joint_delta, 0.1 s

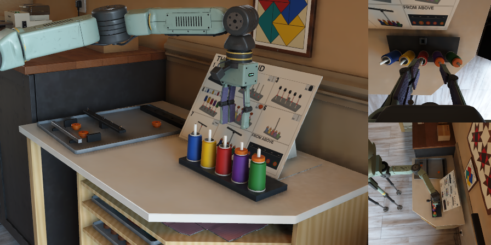R joints 6 100 89 67 82 94 110, 708 -411 172, 1 0 -100, -7 -100 0, 48. Torso joints 603. Base. Camera -231 -1182 538, 67 68 -30, 72 -69 2

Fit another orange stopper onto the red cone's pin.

R434505492543490507498500 B500500500
